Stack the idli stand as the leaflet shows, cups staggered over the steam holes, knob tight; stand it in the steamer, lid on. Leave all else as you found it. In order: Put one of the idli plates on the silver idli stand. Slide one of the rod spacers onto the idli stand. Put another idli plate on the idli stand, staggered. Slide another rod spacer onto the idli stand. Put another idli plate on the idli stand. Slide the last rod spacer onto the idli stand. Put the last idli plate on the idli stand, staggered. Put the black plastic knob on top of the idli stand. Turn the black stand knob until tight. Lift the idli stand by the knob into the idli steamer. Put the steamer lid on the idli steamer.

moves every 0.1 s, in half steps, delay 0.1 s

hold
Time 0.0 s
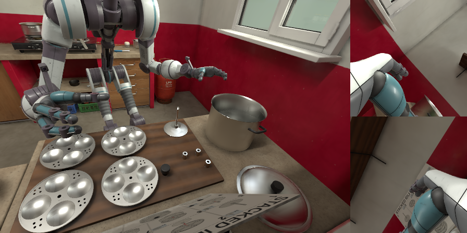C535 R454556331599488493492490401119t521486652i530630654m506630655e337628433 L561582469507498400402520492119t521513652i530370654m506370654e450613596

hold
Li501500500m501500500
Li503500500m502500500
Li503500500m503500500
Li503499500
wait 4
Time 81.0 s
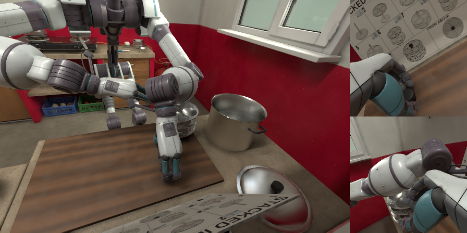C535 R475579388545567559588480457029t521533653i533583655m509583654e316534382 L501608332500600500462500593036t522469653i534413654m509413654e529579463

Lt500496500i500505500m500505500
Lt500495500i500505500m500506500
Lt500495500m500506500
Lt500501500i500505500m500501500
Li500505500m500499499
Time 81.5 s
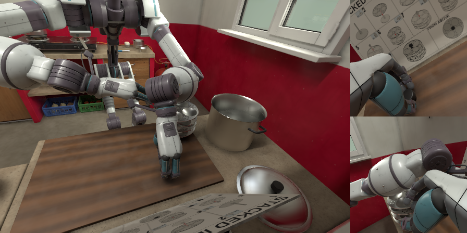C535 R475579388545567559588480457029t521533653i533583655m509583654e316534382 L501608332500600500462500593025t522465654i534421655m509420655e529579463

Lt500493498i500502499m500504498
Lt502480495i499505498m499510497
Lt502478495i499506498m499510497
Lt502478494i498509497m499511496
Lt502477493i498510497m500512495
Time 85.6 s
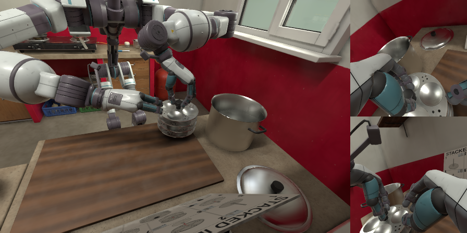C535 R489577370567554551572469438014t521541653i534575655m509575655e323544380 L511579390500600499401500514020t522463653i533423654m508422654e563515477

L502502501
hold
L502504501500520500500t500474491i498511496m500514494
L502504501500562500500t500477493i499510497m500513495e529488552
L502504501500600500500t500479493i499509497m500512495
L501506503500618500500t500480494i499508498e557488615
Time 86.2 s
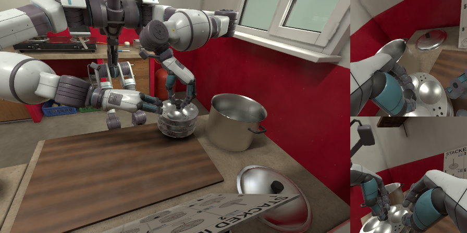C535 R489577370567554551572469438014t521541653i534575655m509575655e323544380 L511580390501600500405500530021t521463653i533423654m508422654e565514480

L501506503499618502500m500511496
L501506503499612502500e543500612
L501506503496604502500e533496598
L502506501496592502500m500511495e522484576
L502506501498584503500
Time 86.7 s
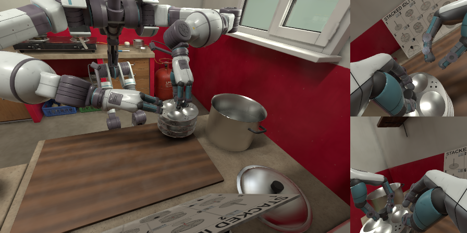C535 R490577370567554551572469438014t521541653i534575655m509575655e323544380 L511580390501600501471500596021t521464653i534423654m509422654e576511505

L502506501501578503500
L502506501501574503500e506500522
L502506501499570502500
L503506499499568502500
L503506499499568502500e498514487
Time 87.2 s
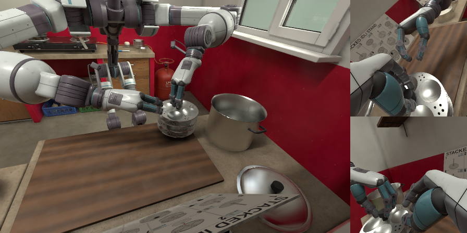C535 R490577370567554551572469438014t521541653i534575655m509575655e323543380 L511580391501600500536500593021t521463653i534423654m509421654e578509513

L501506498500568500500t501479494m499513495
L501506498500568500500e494524471
L501506498502570501500
L501506498502580501500
L501506498503590499500e475532425
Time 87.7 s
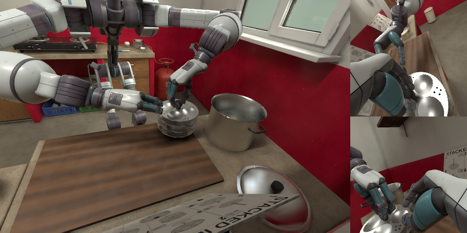C535 R490577370567554551572469438014t521541653i534575655m509575655e323544380 L511580391500600499582500557021t521463653i534423654m509421654e577514507

L501506498501602498500
L500506500501612498500e455514395
L500508500501618498500
L498508499502620497500e441498388
L498508499503620495500e438492396
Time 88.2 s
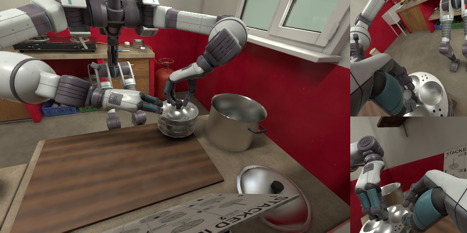C535 R490577370567554551572469438014t521541653i534575655m509575655e323544380 L512580391499600498596500473021t521463653i534423654m508421654e568520486

L498508499503620495500t502481495m500511496e438470405
L498506499503594495500t501490498i499503499m500505498e449454428
L498506499502556497500t500499500i500499500m500499500e470454461
L500506500502524497500t499500500e483468481
L500504500501512498500t499500499i500499500m500499500e490478489
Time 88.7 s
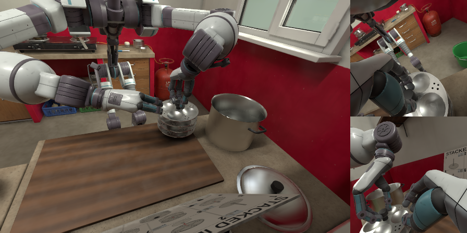C535 R489577370567554551572469438014t521541653i534575655m509575655e323544380 L512580390499600499544499410023t522465654i534423654m508422654e557513467

L500504500501500498500t499500499i500499500m500499500
L498502499500488500500t499500499i500498500m500498500e502492504
L500500500502456501500t499504500i500494500m500494500
L500498500500418500500t500508500i500490500m500491500
L503500502499392502500t500510500i500488500m500489500
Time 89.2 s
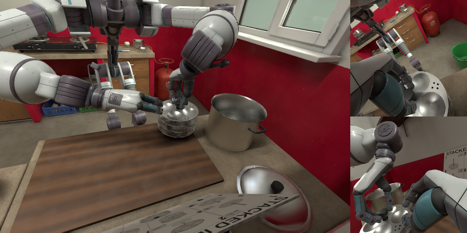C535 R490577370567554551572469438014t521541653i534575655m509575655e323544380 L511580390500600499551499414028t521467653i534419654m508418654e557510468

L503498502498384503500t501507500i500492500e560514591
L503498502500382504500
L502498501498380503500m501499500e556488610
L500498500497386505500
L500496500495394504500e539472600
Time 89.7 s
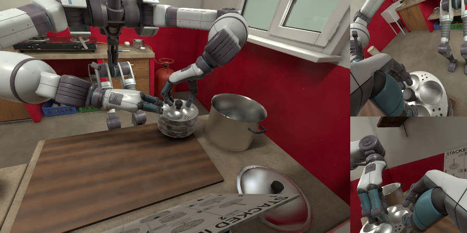C535 R490577370567554551572469438014t521541653i534575655m509575655e323543380 L512581390502600501600498494049t521477653i534408654m509407654e570512489

L499498502495404504500
L499496502496418502500t500499500e519456567
L498498503496430502500
L499498502496436502500e504446540
L497498501496438502500
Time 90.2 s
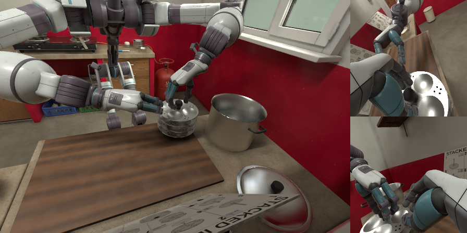C535 R490577370567554551572469438014t521541653i534575655m509575655e323544380 L512580391501600501574499567048t521476653i534408654m509407654e576502507

L497498501497440501500
L496500502500442500500
L497500501500444500500e499484506
L497500501500442500500
L500500500498438499500
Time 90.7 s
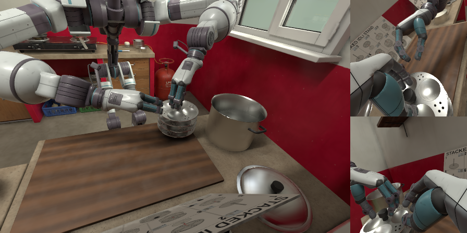C535 R490577370567554551572469438014t521541653i534575655m509575655e323544380 L511580391500600501531499595048t522476653i534408654m509407654e575491510

L500496500498434499500
L498498499498430499500
L497500498498420499500e484502449
L498500496499408497500
L498500496501396498500e460490402
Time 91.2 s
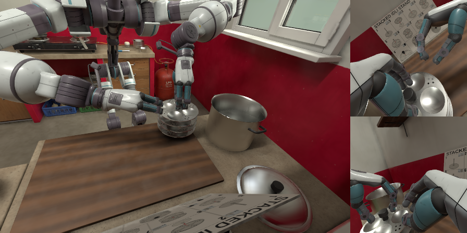C535 R490577370567554551572469438014t521541653i534575655m509575655e323544380 L511580391499600500473500596048t522476653i534408654m509407654e574493505

L497502498503388499500e447488385
L497500498501384498500
L498500499502382497500e436502383
L498500499504410498500
L498500499505454496500
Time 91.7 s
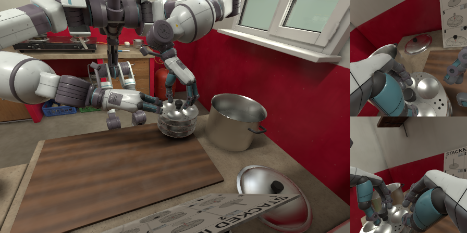C535 R490577370567554551572469438014t521541653i534575655m509575655e323544380 L511580391498600498406499533048t522476653i534408654m509407654e563493481

hold
hold
L500498500
hold
hold
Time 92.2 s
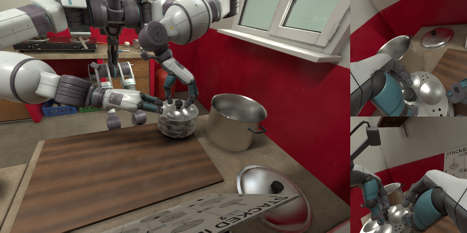C535 R490577371567554551572469438014t521541653i534575655m509575655e323544380 L511580391500600500401500514048t522476653i534408654m509407654e559493475

L499500497
hold
hold
hold
L498500499500502500500t500496500i500503500m500503500
L497500501500506500500t500493500i500507500m500507500
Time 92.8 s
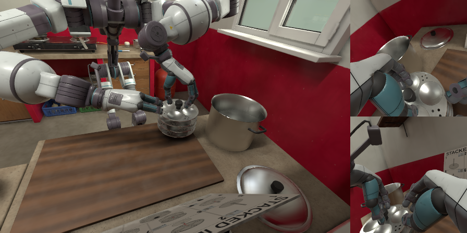C535 R490577370567554551572469438014t521541653i534575655m509575655e323544380 L511580390500600500401500514048t522476653i534408654m509407654e559493475

L499500502500508500500t500490500i500510500m500510500
L502500501500508500500t500489500i500511500m500511500
L500500500500506500500t500499500i500501500m500501500
L500500500500508500500t501490497i499504498m499504498
L498500499500510500500t502481494i498508497m499509496
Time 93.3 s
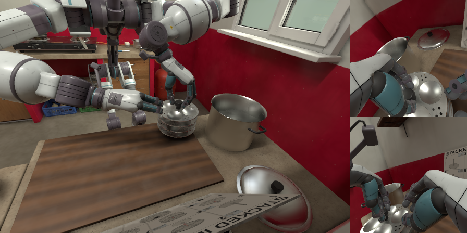C535 R490577370567554551572469438014t521541653i534575655m509575655e323544380 L511580390500600500402500519026t522465653i534419655m509418655e559493476

L500500500499518502500t503473490i498514496m499513495
L500500500499550502500t502476492e526492546
L502500501498588499500t502475491i499514496m499513495e542490578
L502500501498610499500e553494603
L502502504497614501500t502474491m500514495
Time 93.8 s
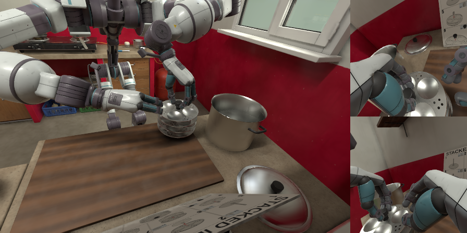C535 R490577370567554551572469438014t521541653i534575655m509575655e323543380 L511580390500600500414500551021t522461652i533420654m508419653e564492484

L503502502499608502500e548512607
L503502502499602502500
L502502501499588502500e520492565
L502502501498574503500e510484546
L501502498498566503500
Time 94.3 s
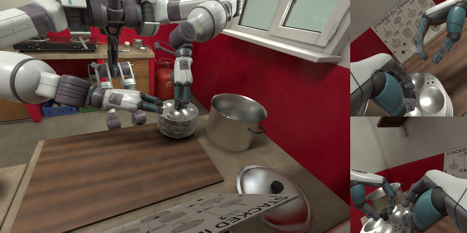C535 R490577370567554551572469438014t521541653i534575655m509575655e323544380 L511581391501600501487500599021t522461652i534421653m509419654e574492506

L501502498499562502500
L503502499499558502500e502500508
L501502498499556502500e500500500
L501502498499554502500
L501502498500554500500e508538495
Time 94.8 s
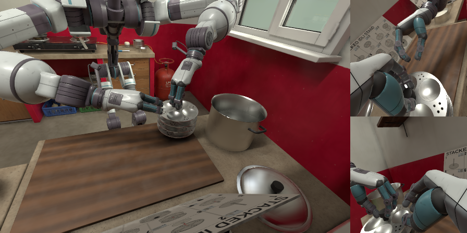C535 R490577370567554551572469438014t521541653i534575655m509575655e323544380 L511581391501600499540500592020t522461652i534421653m509419654e574490510

L503502499502558501500
L501502498502564501500
L501502498502568501500e498560464
L501504498501576498500
L499504497501588498500e480544428
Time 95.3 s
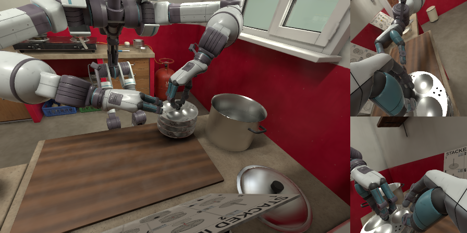C535 R490577370567554551572469438014t521541653i534575655m509575655e323543380 L512581390500600499580500560020t522461652i534421654m509419654e576502506

L499504497503600499500
L499504497503608499500e459528397
L498504499504614498500
L496504500502616497500e440506385
L496504500503616495500
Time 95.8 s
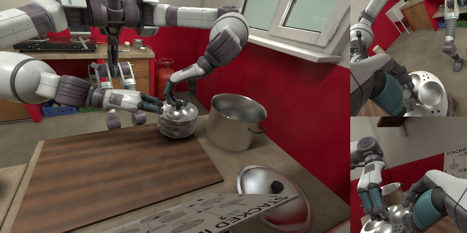C535 R490577370567554551572469438014t521541653i534575655m509575655e323544380 L512580390499600498598500478020t522461652i534421653m509419654e568511486

L496504500503616495500e438492408
L497504501503604495500t501483495i498508498m500509497
L496504502503568495500t500496499i500502500m500502500
L498502503503534495500t500500499i500499500m500499500
L501502503502514497500t499500500e489494487
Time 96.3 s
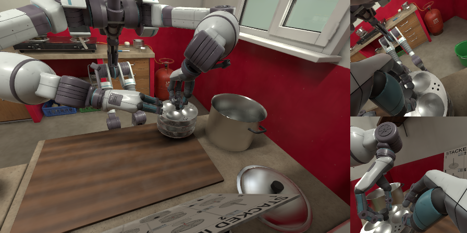C535 R489577370567554551572469438014t521541653i534575655m509575655e323544380 L511580389498600498546499411022t523462652i534421654m509420654e556511467

Lt499499500i500498500m500498500
L499500502501492498500t500499500m500498500
L499500502501470498500t500502499i500496500m500496500
L501500503501432498500t499508500i500492500m500492500e528504535
L503500502502400501500t499513500i500490500m500491500e545504561
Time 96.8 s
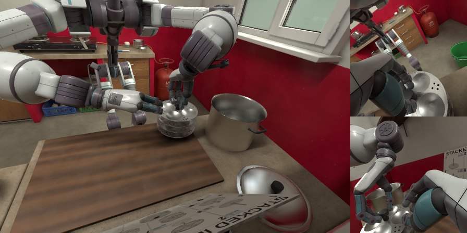C535 R489577370567554551572469438014t521541653i534575655m509575655e323544380 L511580390500600499547499412027t523465652i534419654m509417654e556511467

L505498503499384502500t499511501i500492501
L505498503498382503500t500505501e563500602
L502498504498382503500
L502496501497384505500t500499500e555482616
L499496502497390505500m500500501
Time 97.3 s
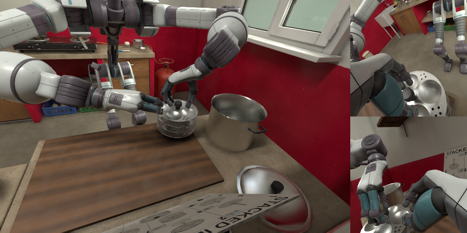C535 R490577370567554551572469438014t521541653i534575655m509575655e323544380 L512581390502600500599498486049t521477653i534408655m509408654e568510486

L501496503497398505500e533462594
L498498503498412503500
L499498502496424502500
L497498501496434502500e502444536
L499500502497436501500
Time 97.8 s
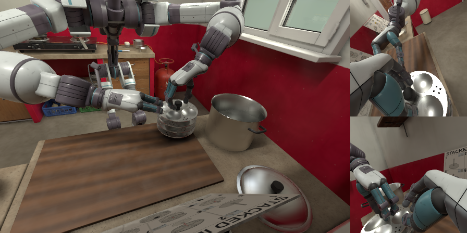C535 R490577370567554551572469438014t521541653i534575655m509575655e323544380 L511580390501600501577499563048t522476653i534408655m509408655e575501505

L497498501497440501500
L497500501497444501500e490452508
L499498502499446502500e498486508
L499500502500446500500e503504506
L502498501500440500500
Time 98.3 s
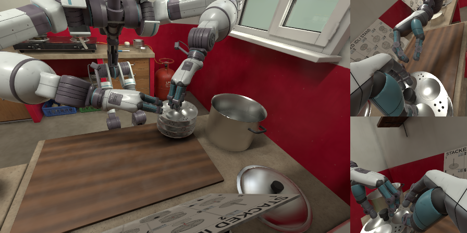C535 R489577370567554551572469438014t521541653i534575655m509575655e323544380 L511581391500600500536500593048t521476653i534408655m509408655e574489509

L500500500498436499500
L498500499498434499500
L497500498499428497500e488500461
L499500497501414498500
L497500498501402498500e467490415
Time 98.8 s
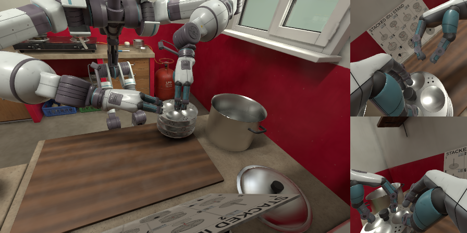C535 R490577370567554551572469438014t521541653i534575655m509575655e323544380 L511580391499600500482500598048t521476653i534408655m509408655e573491506

L497500498501392498500e454488396
L497500498501386498500e444488386
L498500496501382498500
L499500497504390498500e437506391
L498500499505428496500
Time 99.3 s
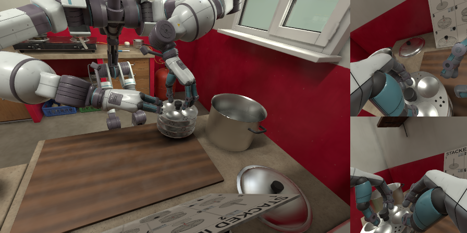C535 R490577370567554551572469438014t521541653i534575655m509575655e323544380 L511580390498600498410499544048t521476653i534408655m509408655e563490483

hold
L499500502502494497500
hold
hold
hold
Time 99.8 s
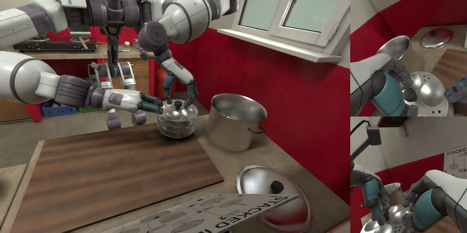C535 R490577370567554551572469438014t521541653i534575655m509575655e323544380 L511580390500600499401500514048t521476653i534408655m509408655e558490474

hold
hold
L501500503
hold
L502500501
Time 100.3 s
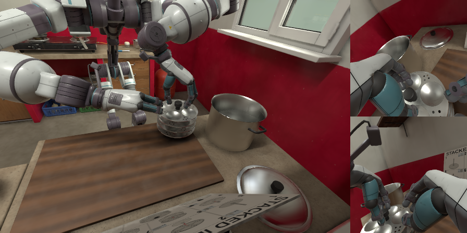C535 R490577370567554551572469438014t521541653i534575655m509575655e323544380 L511580390500600499401500514048t521476653i534408655m509408655e558490474

hold
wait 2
L501500498500502500500t500497500i499503500m500504500
L502500497500506500500t500493500i499507500m500508500
L502500497500508500500t500490500i500510500m500510500
L501500498500508500500t500489500i500511500m500511499
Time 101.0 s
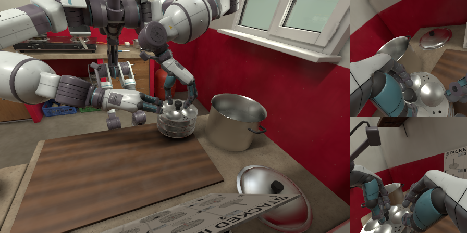C535 R490577370567554551572469438014t521541653i534575655m509575655e323544380 L511580390500600500401500516039t522472653i533413655m509413655e558490475

L500500500500506500500t500491500i500505500m500506499
L500500500500508500500t500502500i500505500m500504500
L500500500500510500500t500495498i500503499m500502499
L500500500500518500500t501483495i499509497m500508497
L500502500500550500500t503471490i498513495m499512494e526494543
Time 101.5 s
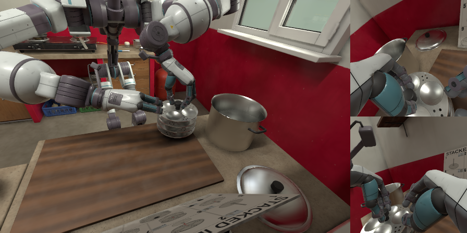C535 R490577370567554551572469438014t521541653i534575655m509575655e323544380 L511580390500600500403500524024t522466653i534421655m509422654e559490476

L502502501500588500500t503471491m499512495e544490579
L502500504497610501500t503471491i498514496m499513495
L502502504497614501500e559512616
L503502502497608501500i498515495e546508604
L503504502499602502500t501475491
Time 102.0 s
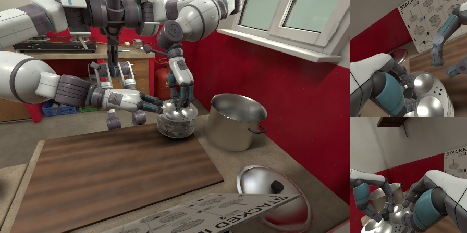C535 R490577371567554551572469438014t521541653i534575655m509575655e323544380 L511581390501600500449500586021t523463653i534421654m508423654e569490494

L503504502499588502500t500477492i498514495m500512495e521496566
L503504502499574502500t500478493i498513496m500511496e510484543
L503504502499564502500t500479493
L502504501501560503500t500480494
L503504502501558503500i497512497
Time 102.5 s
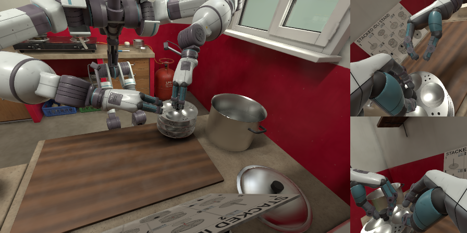C535 R489577370567554551572469438014t521541653i534575655m509575655e323544380 L511581390501600500515500599021t523463653i534421654m509422654e573487508

L503502502501554503500t500481494m500511496e500502500
L503502502499552502500m500510496
L503504499500552500500e508536495
L503504499502554501500t499482494
L503504499502560501500t499483495i499511496
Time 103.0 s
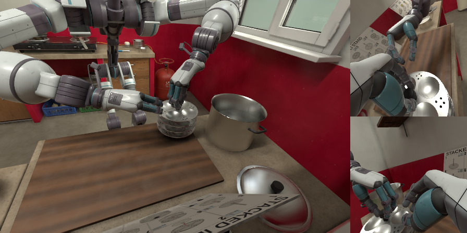C535 R490577370567554551572469438014t521541653i534575655m509575655e323544380 L511581390501600499558500581021t523463653i533421655m509422654e574491509

L504504500502566501500e505568475
L504504500503572499500m500509496
L503504499503584499500t499481494i498511497m499510496e486552438
L501504498503598499500t499479494i498512497e475546420
L501504498503608499500t499479493m499511495e464534404
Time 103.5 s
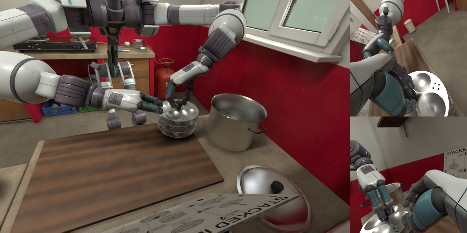C535 R490577370567554551572469438014t521541653i534575655m509575655e323543380 L512581390500600499595500531021t522463653i534421654m509422654e574506501

L499504497503612499500i498513496e452520393
L498504499504614498500i498512496
L498504499502616497500t500480494e439504394
L498504499502616497500e437492402
L497504498502612497500t500483495i498509497m500508497
